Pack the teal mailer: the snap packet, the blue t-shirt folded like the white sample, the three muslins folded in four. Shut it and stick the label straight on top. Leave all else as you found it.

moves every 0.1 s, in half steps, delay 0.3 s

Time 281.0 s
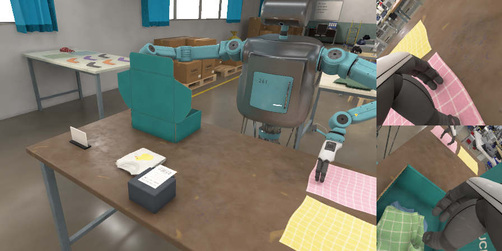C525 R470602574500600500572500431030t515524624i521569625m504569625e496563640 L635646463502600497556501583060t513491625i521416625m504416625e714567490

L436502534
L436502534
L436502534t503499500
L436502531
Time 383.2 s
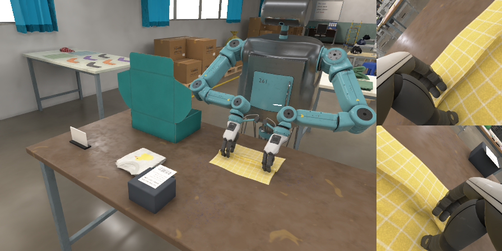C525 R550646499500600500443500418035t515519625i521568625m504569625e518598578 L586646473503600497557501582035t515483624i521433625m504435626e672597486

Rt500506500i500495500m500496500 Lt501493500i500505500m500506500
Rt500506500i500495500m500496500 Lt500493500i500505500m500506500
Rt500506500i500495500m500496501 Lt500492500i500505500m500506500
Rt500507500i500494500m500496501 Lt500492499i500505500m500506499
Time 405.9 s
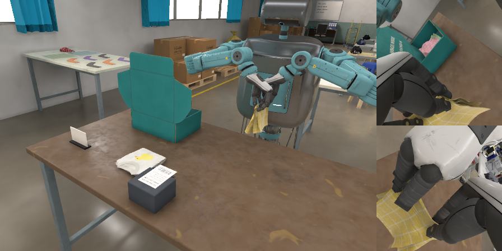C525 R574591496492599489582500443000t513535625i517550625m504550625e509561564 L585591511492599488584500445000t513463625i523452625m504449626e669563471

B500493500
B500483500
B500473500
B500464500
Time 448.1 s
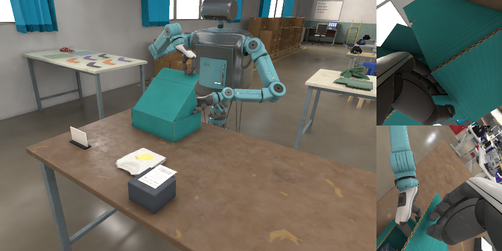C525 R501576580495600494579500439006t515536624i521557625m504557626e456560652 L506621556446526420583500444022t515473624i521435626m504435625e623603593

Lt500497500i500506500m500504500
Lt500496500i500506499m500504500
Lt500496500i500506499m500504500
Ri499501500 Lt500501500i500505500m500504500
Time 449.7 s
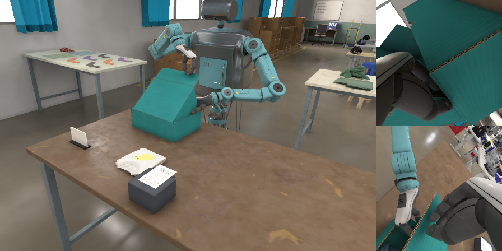C525 R501576580494599492579500439005t515536624i521556625m504557626e455561652 L505621557445527421582500443000t515464624i520451625m504449623e622602591

R507524510486500512500i500502501
R508526511486500512500 Lt503481493
R507526510486500512500 Lt502484494i500512495
R506528508486500512500i500503501 Lt501488496i500510496m500501500
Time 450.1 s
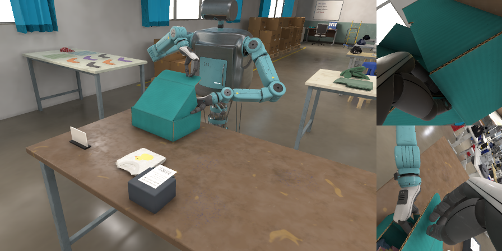C525 R503579583485597480579500439005t515536624i521555625m504557626e453564655 L505622557445527421582500443000t514463624i518451625m504450623e622602591

R503530508486500512500e489512515
R502530506486500512500i500504501
R501530504485500513500 Lm501502499
R502528503486500512500i501504501
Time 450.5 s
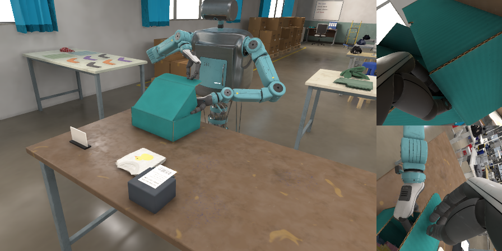C525 R505583584477593470579500439005t515536624i521555625m504557626e451568658 L505621557445527421582500443000t515463624i520451625m504449624e622602591

Ri501504502
hold
hold
Ri501505501
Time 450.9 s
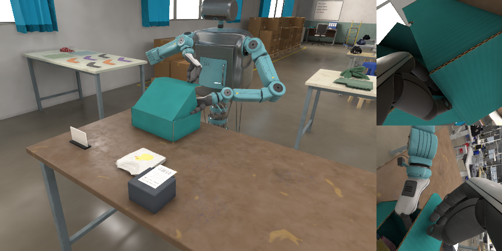C525 R505588585470587460579500439005t515536624i521556625m504557626e449570661 L505621557445527421582500443000t515464624i522451625m505449624e622602591

R500510500499500503500
R501524502495502506500
R501536504490502510500
R499536503486502512500i500505502
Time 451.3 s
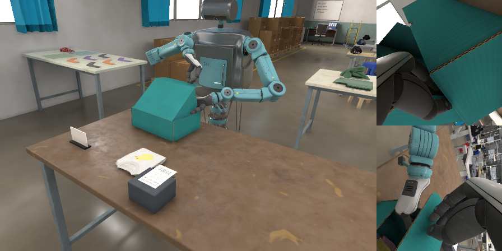C525 R505588585470587460579500439005t515536624i521556625m504557626e449571661 L505621557445527421582500443000t515464624i522451625m505449624e622602591

R497532499486500512500
R496528498486500512500
R497526495485500513500
R495526493485500513500 Lt502488496m500503499
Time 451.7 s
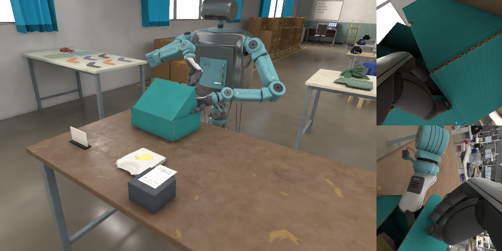C525 R505593585463581453579500438006t515536624i521557626m504557626e449574663 L505621557445527421582500443000t515464624i522451625m505449624e622602592

R493524493486500512500
R492524491486500512500i501502500
R490524490486502512500i501501500
R490522490485502513500
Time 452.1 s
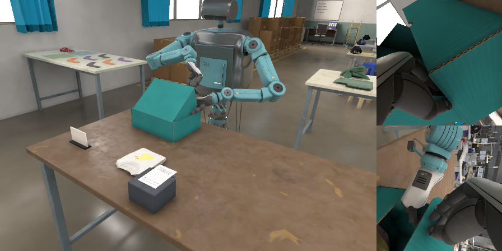C525 R504597584457572445579500438007t515536624i521559626m504557626e449578665 L505622557445527421582500443000t516464624i522451625m505449624e622602591

R490520490486500512500i500501500
hold
Ri500501500
Lt502485495i497512495m500504498
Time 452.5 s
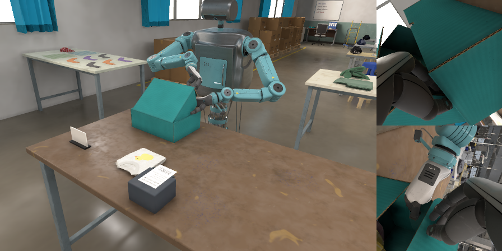C525 R503601582452561438579500438006t515537624i522558626m504557625e449582667 L505621557445527421582500443000t516464624i522451625m505449624e622602591

Ri500500501m500501500 Lt502484494i497513494m500504497
Ri500499500 Lt502483494i498514494m500505497
Lt502482493i501515493m500505497
hold
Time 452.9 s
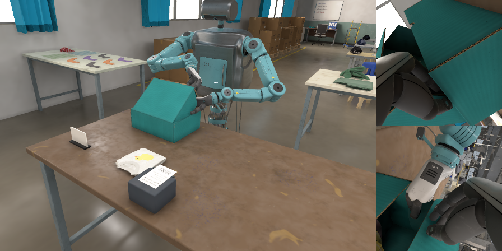C525 R502601582451559436579500439006t515537624i521558626m504556625e449583668 L505621557445527421582500443000t516464624i520451625m505449624e622602591

Lt502481493
hold
hold
Rm500500501
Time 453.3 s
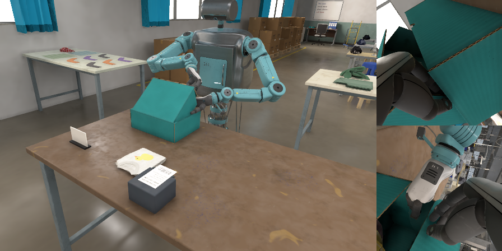C525 R502601582451559436579500439005t515537624i521557625m504557625e449583668 L505621557445527421582500443000t515463624i519451625m504450624e622602591

hold
R495504496498502501500
R493506493497500502500m500501501
R490508490498498504500
R489508488498496504500
R490508485497496502500
R488510486497498502500m499503501
R487510485498500504500m499504502
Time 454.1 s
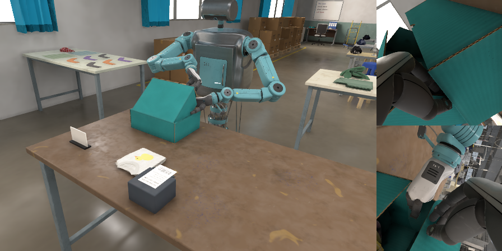C525 R502602581451557435580500440005t515537624i521557625m504555625e449584668 L505621557445527421582500443000t515463624i519451625m504450624e622602591

R486510483498502504500m499505502
R487508485497502502500
Rm500505503
Rm500506503
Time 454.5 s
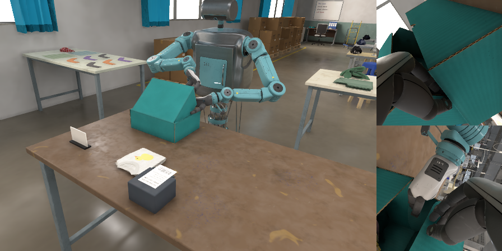C525 R501603579451555432581500442004t515536624i521557625m504555624e449584669 L505621556445527421582500443000t515463624i519451625m504450624e622602591

hold
Rm500506503
hold
Rm500507503
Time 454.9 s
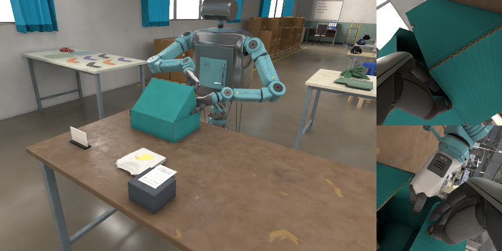C525 R500604577450553431581499441005t515536624i521557625m504555624e449585669 L505621556445527421582500443000t515463624i519451625m504450624e622602591

R499502498503500501500
R506494508511500495500
R513486518516500489500m500506503 Lt501481493
R514478520520502484500
R511472516525502483500
R511468512526500482500m500503501
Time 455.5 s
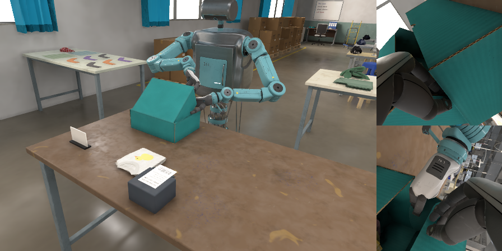C525 R501603579452557434581500441006t515536624i521557625m504558626e449584669 L505621556445527421582500443000t515463624i519451625m504450624e622602591

R510466510526500482500m500501501
R506464508526500482500
R505464507525500483500m500499500
R502478503515500490500m500498499
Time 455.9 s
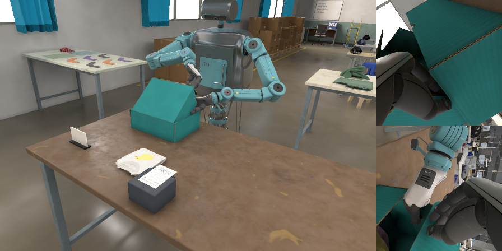C525 R504598583460573445581500441007t515537624i521557625m504561627e448578666 L505621556445527421582500443000t514463624i519451625m504450624e622602591

Rm500497498e498488497
Rm500497498
hold
R500500500 Lt501487495i501512495m500504498
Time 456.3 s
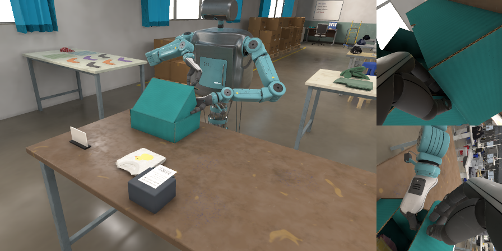C525 R505593585468584456581500441007t515537624i521557625m504560627e448572663 L505621557445527421582500443000t514463624i519451625m504450624e622602591

L503500498t500496499i500503499m500501500
L510498500t500501500i499499500m500499500
L522492521t499501500m500499500
L531482542t500502500i499499500m500498500
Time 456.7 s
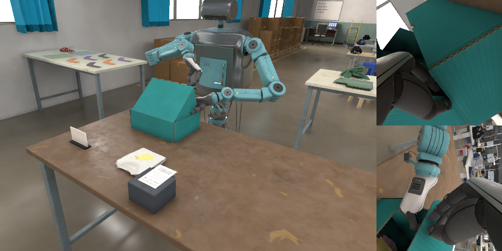C525 R505593585467584456581500441006t515537624i521557625m504557625e448572663 L505621557445527421582500443000t515464624i522451625m504450624e622602591

L537480553t500502500i499498500m500497500
L537480553t500506500i499488501m500492500
L537480553t500509500i500482501m500488501
L540478543502500499500t501500500i502494500m500496501
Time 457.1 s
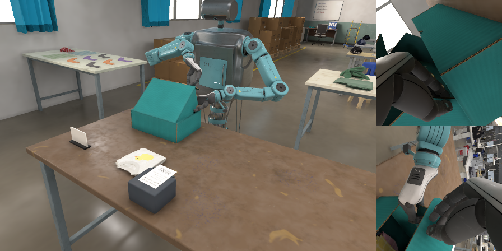C525 R505592585467584456581500441006t515537624i521557625m504557625e448572663 L510619562445527421582500443002t514466624i519449626m504448624e626602593

L553476510508500494500t501496500
L567474473515500490500t501494500
L572474457518500487500t500496500m500501500
L574474456518500487500i501501500
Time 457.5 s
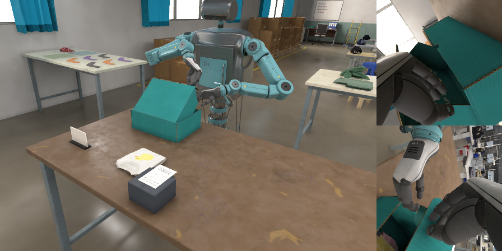C525 R505592585467584456581500441006t515537624i521557625m504557625e448572663 L519614572446529421582500443018t515471624i520437626m504439625e635601598

L572474457518502487500
L565474457518500487500t500498500i500503500m500502500
L536474458521498485500t500497499i500503499m500501500
Ri499500500 L508474463524498486500t501491497i499507497m500503499
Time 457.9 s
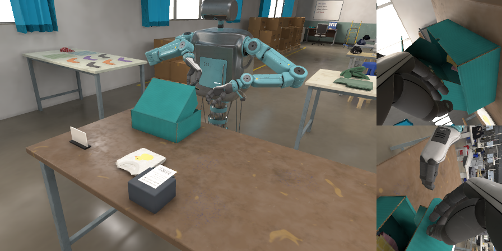C525 R505592585467584456581500441005t515537624i521557625m504557625e448572663 L535609564449543426582499443010t515466624i521440626m504441625e648580592

L492474467526500485500t500498500i500503500m500501500
L490474468525500483500t501493498i500505499m500503499
L490472468525500483500t501488496i500508497m500504498
Ri501500500 L490472468525500483500t499503501i500497500m500500501
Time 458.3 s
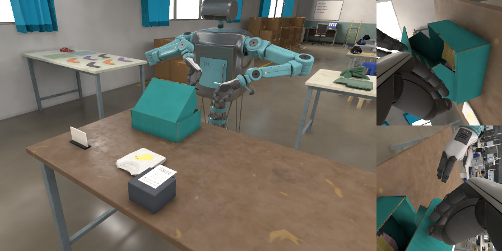C525 R505593585467584456581500441006t515537624i521557625m504557625e448572663 L541605556455559433582500443001t516461623i521446624m504443625e651563589

L490472468526500485500i500496501m500498501
L491476472524500486500
L496486483515500490500t500503501
L498494494
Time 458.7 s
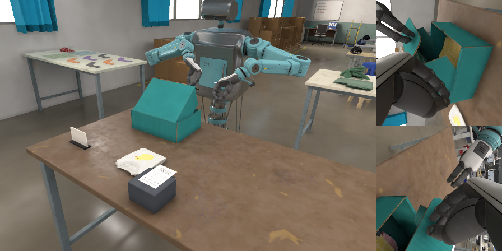C525 R505592585467583456581500441005t515536624i521557625m504557625e448572663 L539599549463575446582500443000t515459623i521446624m504445625e644564583

hold
hold
hold
R501500502 B501500500
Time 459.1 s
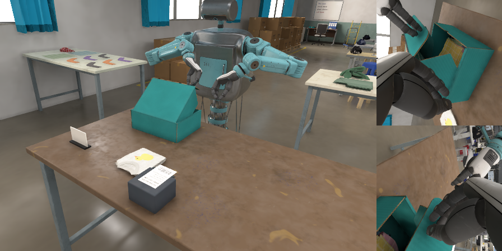C525 R505592585467583456581500441005t515536624i521556625m504557625e448572663 L539597547468582453582500443004t515463624i521444625m504443625e638565579

R503500505 B503500500
R506500508 B505500500
R508502511 B507500500
R510502515 B509500500
R511502516 B510500500
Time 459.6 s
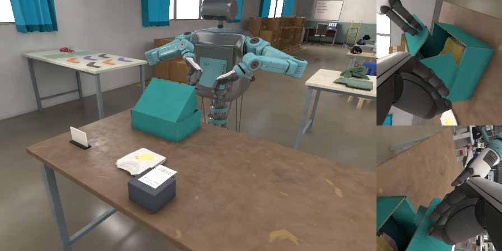C525 R505592585467583456581500441005t515536624i521556625m504557625e447572662 L538597546467582453582500443005t515463624i521444625m504443625e638565579

R513500518 B512500500
R515500521 B513500500
R516500523 B514500500
R517500525 B515500500
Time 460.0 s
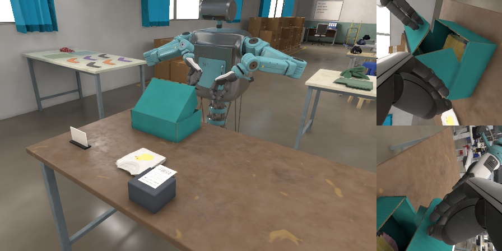C525 R505593585467583456581500441005t515536624i521556625m504557625e445572659 L536597543467582453582500443005t515463624i521444625m504443625e636565576

R518500526 B515500500
R518502526 B516500500
R518502526 B516500500
R518500526 B516500500
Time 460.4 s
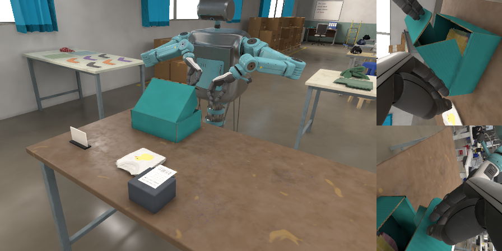C525 R505592585467583456581500441005t515536624i521556625m504557625e442573654 L532597537467582453582500443005t515463624i521444625m504443625e632565570

R518500526 B515500500
R517500525 B514500500
R516500523 B513500500
R515500521 B513500500
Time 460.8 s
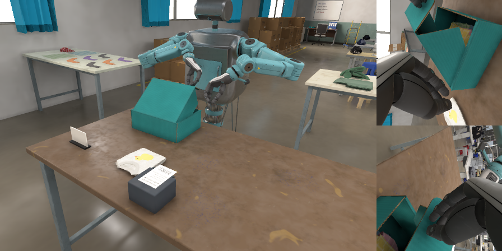C525 R505592585467583456581500441005t515536624i521556625m504557625e439574648 L528597531467582453582500443005t515463624i521444625m504443625e628565565

R513502518 B511500500
R510502515 B510500500
R509500513 B508500500
R507500510 B506500500
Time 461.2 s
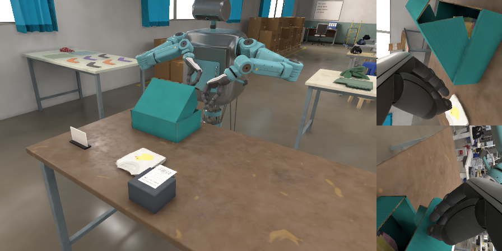C525 R505592585467583456581500441005t515536624i521556625m504557625e436574642 L525597527467582453582500443005t515463624i521444625m504443625e625565560

R505500507i499501500 B504500500
R503500505
hold
hold
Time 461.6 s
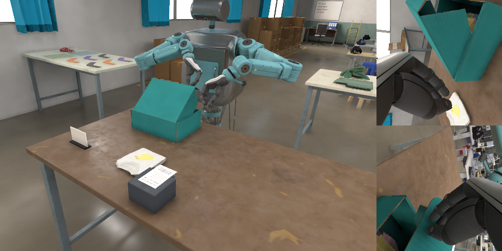C525 R505593584467584456581500441005t515536624i521556625m504557625e435575639 L523597524467582453582500443005t515463624i521444625m504443625e623565557

hold
Ri501500500
hold
hold
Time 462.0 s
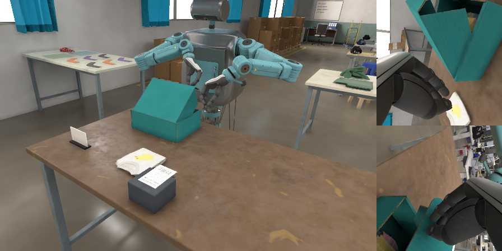C525 R505593585467584456581500441006t515536624i521557625m504557625e435575638 L523597524467582453582500443005t515463624i521444625m504443625e622565556

L468508500508498497500
L435516501514494493500
L421522502518492490500
L421520502518492490500
L423520502517492493500
L423520502517492493500
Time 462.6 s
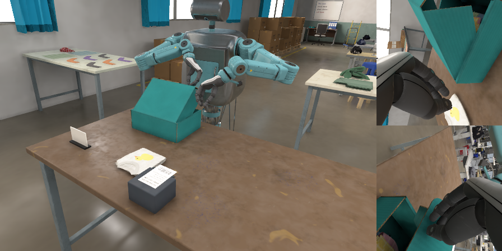C525 R505592585467584456581500441006t515536624i521557625m504557625e435575638 L517599524470585457583501445005t515463624i521444625m504443625e615567553

L423520502516492491500
L423520502518494490500
L422520500517494493500
L422520500517492493500
